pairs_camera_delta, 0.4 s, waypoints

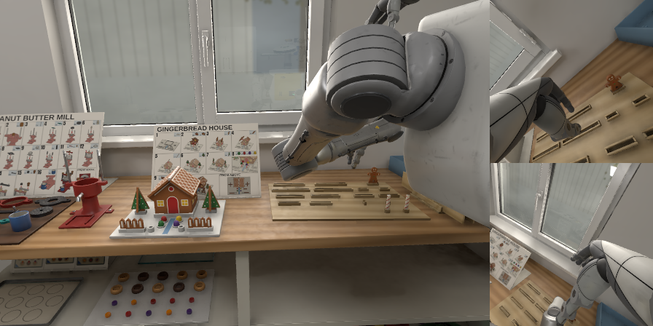R 386 -372 853, -28 88 38, -20 -44 87, 104, tips 9 -10 133, 25 112 135, 7 113 135, -11 113 131. L 401 -1 1078, -10 94 32, 6 33 -94, 14, tips 15 -29 135, 17 -72 135, 7 -47 81, -11 -43 71. Base. Camera 1281, -2 -96 -27

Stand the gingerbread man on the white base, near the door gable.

R: position x=+0 y=+0 z=+0 | L: position x=+127 y=-11 z=+67 rotation rx=+0.5 ry=-0.1 rz=+2.9 grip=+1 thumb thumb_x=+0 thumb_y=+1 thumb_z=-1 index index_x=+0 index_y=+0 index_z=+0 middle middle_x=+0 middle_y=+0 middle_z=+0 ring ring_x=+0 ring_y=+0 ring_z=+0 | base forward=+0 left=+0 turn_left=+0.0
